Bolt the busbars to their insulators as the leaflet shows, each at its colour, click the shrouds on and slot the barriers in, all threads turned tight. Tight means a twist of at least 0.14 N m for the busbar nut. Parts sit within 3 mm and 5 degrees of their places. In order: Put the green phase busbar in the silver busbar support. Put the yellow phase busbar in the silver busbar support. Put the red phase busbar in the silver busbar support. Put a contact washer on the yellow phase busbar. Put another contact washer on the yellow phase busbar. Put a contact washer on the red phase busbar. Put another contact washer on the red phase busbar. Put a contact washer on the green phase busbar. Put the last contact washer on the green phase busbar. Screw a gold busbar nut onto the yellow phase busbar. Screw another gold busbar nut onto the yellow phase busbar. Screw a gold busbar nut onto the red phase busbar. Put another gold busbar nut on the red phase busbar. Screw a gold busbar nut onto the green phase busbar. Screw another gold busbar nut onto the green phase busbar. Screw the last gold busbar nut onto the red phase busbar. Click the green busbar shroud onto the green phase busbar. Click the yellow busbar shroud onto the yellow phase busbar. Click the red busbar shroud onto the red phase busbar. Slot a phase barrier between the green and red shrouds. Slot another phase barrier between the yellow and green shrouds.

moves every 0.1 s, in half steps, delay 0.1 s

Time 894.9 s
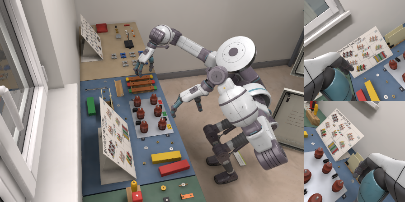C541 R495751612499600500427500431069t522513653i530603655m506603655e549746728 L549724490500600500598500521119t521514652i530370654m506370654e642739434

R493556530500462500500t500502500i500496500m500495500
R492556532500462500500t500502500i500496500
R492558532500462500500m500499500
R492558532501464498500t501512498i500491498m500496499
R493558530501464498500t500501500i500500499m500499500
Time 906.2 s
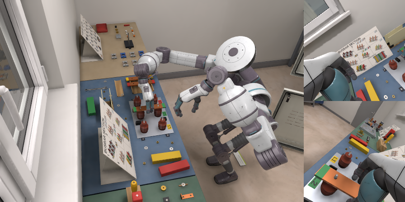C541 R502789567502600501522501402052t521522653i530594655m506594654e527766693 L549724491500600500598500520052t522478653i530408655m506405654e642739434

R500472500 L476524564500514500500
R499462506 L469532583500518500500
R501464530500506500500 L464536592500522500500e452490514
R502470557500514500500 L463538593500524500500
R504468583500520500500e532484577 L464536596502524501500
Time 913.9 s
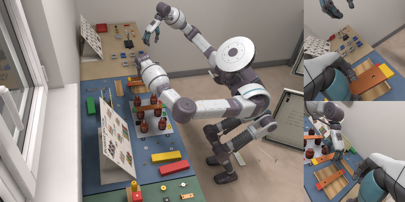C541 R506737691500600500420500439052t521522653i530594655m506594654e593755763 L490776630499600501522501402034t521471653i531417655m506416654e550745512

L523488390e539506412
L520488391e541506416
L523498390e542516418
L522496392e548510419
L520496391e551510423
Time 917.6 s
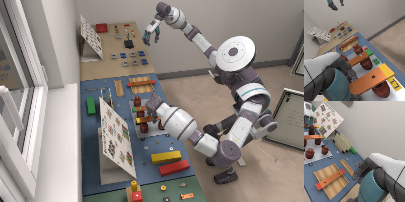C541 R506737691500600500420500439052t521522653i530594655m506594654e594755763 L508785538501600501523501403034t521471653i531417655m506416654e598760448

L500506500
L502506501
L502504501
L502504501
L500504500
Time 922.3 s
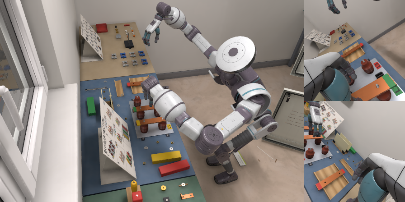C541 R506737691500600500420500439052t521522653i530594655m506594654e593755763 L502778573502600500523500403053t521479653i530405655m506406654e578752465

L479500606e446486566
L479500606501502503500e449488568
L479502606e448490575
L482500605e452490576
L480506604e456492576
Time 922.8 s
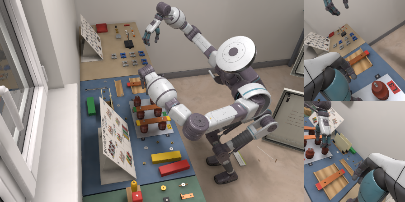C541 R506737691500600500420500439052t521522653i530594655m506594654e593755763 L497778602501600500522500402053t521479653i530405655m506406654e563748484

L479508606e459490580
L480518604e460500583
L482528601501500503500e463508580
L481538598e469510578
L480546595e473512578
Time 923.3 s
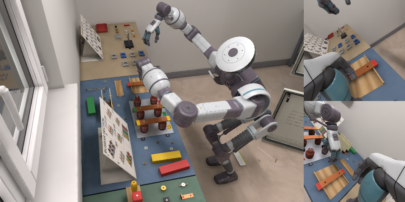C541 R506737691500600500420500439052t521522653i530594655m506594654e593755763 L492783631501600500522500402053t521479653i530405655m506406654e552747507

L481546594501500503500e475518579
L483550590e478522578
L484546579e482522570
L487530556e490512551
L492520532
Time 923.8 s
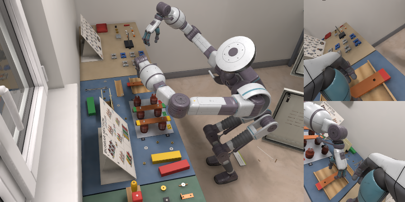C541 R506737691500600500420500439052t521522653i530594655m506594654e593755763 L487795654501600500522499402053t521479653i530405655m506406655e545751529

L497508514
L500506504
L497502501
hold
hold
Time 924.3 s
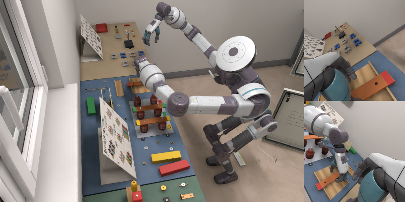C541 R506737691500600500420500439052t521522653i530594655m506594654e594755763 L486797658500600500522500402053t521479653i530405655m506406655e544753533

hold
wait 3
L499500497
hold
L500500500
hold
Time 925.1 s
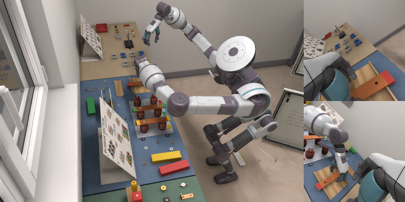C541 R506737691500600500420500439052t521522653i530594655m506594654e594755763 L486797657500600500522500402053t521479653i530405655m506406655e544753533

L500502500
L498512499
L496524498
L495536497500502500500
L496542498
L498536499e499514497
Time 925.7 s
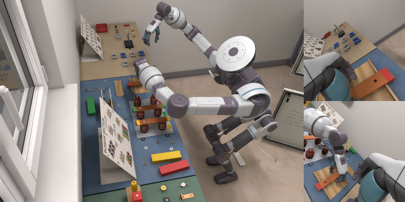C541 R506737691500600500420500439052t521522653i530594655m506594654e594755763 L486801657500600500521500402053t521479653i530405655m506406655e544756533

L500524500
L501510498
L500506500
hold
hold
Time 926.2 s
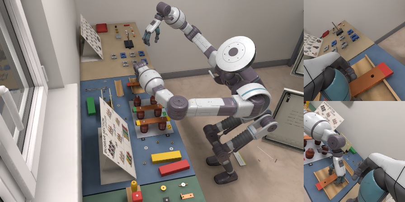C541 R506737691500600500420500439052t521522653i530594655m506594654e593755763 L486807657500600500521500402053t521479653i530405655m506406655e544759533

hold
Lt500496500i500504500m500503500
Lt500494500i500506500m500505500
Lm500505500
Lt500496500i500506500m500505500
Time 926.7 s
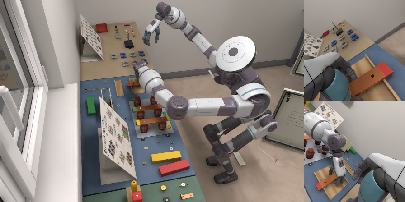C541 R506737691500600500420500439052t521522653i530594655m506594654e593755763 L486807657500600500521500402045t521475653i530410655m506409654e544759533

Lt500497500i500506500m500505500
Lt500497500i500506500m500505500
Lt500501500i500501500m500505500
Lt500496499i500504499m500501499
L501500498t501483497i500512497m500504498
Lt502472493i500519495m500508497
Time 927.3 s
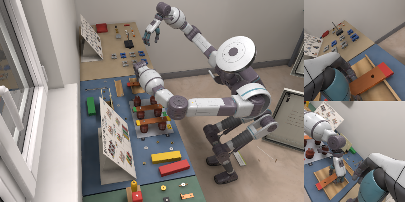C541 R506737691500600500420500439052t521522653i530594655m506594654e593755763 L486807657500600500521500402037t521472653i530415655m506415654e544759533

L501498498t503470491i500521493m500510496
L500494500t503470491i500523493m500512496
L500486500t503470491
L500476500
L503462495
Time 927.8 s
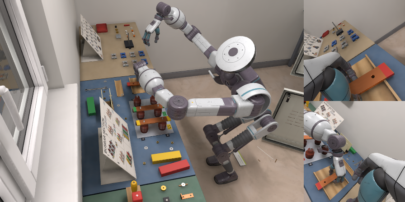C541 R506737691500600500420500439052t521522653i530594655m506594654e593755763 L485806657500600500521500402034t521470653i531417655m506416654e544759533

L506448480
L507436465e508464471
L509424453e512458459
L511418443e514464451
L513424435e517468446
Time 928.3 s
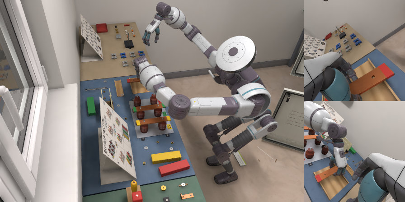C541 R506737691500600500420500439052t521522653i530594655m506594654e594755763 L487791649499600500521500402034t521471653i531417655m505416654e545751527

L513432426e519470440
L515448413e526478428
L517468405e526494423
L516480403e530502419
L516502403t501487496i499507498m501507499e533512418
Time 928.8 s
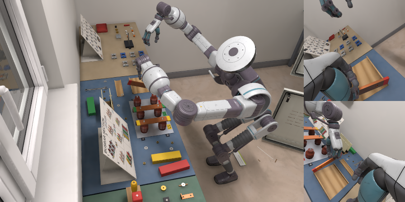C541 R507737691500600500420500439052t521522653i530594655m506594654e594755763 L491778626499600501521501402000t523448647i530434650m506425651e551745508

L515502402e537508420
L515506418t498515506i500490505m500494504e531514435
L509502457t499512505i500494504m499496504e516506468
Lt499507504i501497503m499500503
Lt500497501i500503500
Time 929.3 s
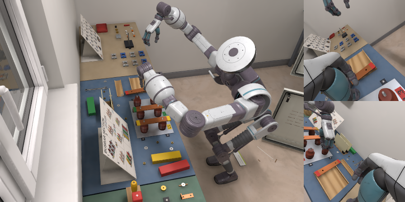C541 R506737691500600500420500439052t521522653i530594655m506594654e593755763 L494778607499600501521501402012t521458652i530427655m506425654e559748490

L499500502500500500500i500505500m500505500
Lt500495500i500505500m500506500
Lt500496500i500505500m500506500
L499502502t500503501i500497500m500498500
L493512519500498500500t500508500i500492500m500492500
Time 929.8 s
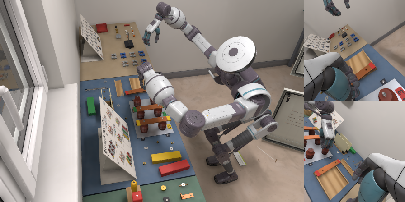C541 R506737691500600500420500439052t521522653i530594655m506594654e593755763 L494778607499600501521501402000t521452653i530433655m506433655e559748490

L485526537500496500500t500511500i500488500m500489500
L475542557498494499500t500511500i500488500m500489500
L466554575498490499500t500511500i500489500m500489500e468512562
L463560585500490500500t500511500i500489500m500489500e470508568
L467556582499490502500t500511500i500489500m500489500
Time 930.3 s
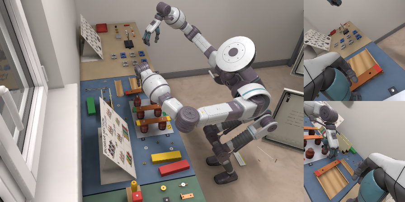C541 R506737691500600500420500439052t521522653i530594655m506594654e593755763 L488788621501600500527500404031t521468653i530416655m506416655e554751500

L474544563499492502500t500509500i500491500m500492500
L483532543501494503500i500495500m500495500
L489516521
L496506507
hold
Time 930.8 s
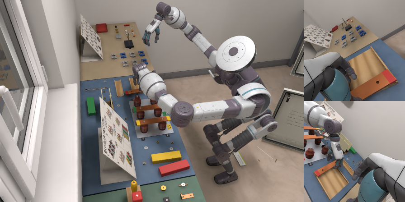C541 R506737691500600500420500439052t521522653i530594655m506594654e594754763 L483797634500600500532500405052t521478653i530406655m505406655e549753513

L502500501500500500500
hold
L499500502
L500502500
L501512498
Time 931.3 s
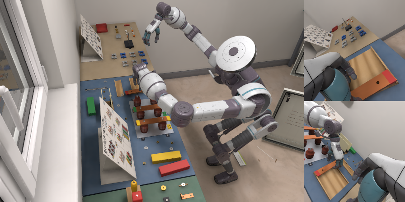C541 R506737691500600500420500439052t521522653i530594655m506594654e594754763 L483797634500600500532500405052t521478653i530406655m505406655e548754514

L501524498
L501536498e501514494
L500542500e501516494
L500534500
L500522500
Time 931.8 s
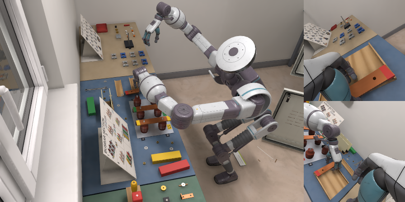C541 R506737691500600500420500439052t521522653i530594655m506594654e594755763 L483805634500600500532500405052t521478653i530406655m505406655e548757513

L500510500
hold
hold
L500500500
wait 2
Lt500495500i500504500m500504500
Lt500493500i500505500m500506500
Li500505500
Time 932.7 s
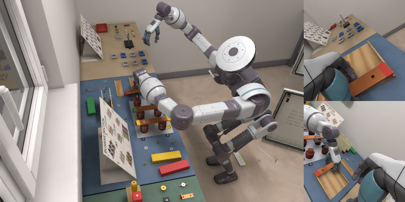C541 R506737691500600500420500439052t521522653i530594655m506594654e594755763 L483807634500600500532500405050t521477653i530407655m505407655e548759513

Lt500495500i500505500m500506500
Lt500501500i500505500m500506500
Li500505500m500506500
Li500502500m500500499
Lt501487497i500506498m500504498
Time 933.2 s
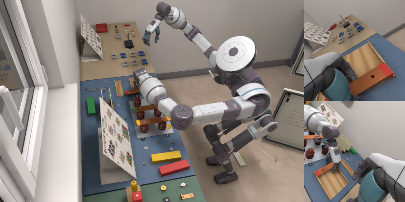C541 R506737691500600500420500439052t521522653i530594655m506594654e594755763 L483807634500600500532500405038t521474653i530415655m505415655e548759513

Lt502474494i500513496m501507497
Lt503466490i500518494m501511496
L500498500t503468491
L500494500i499519495
L500486500
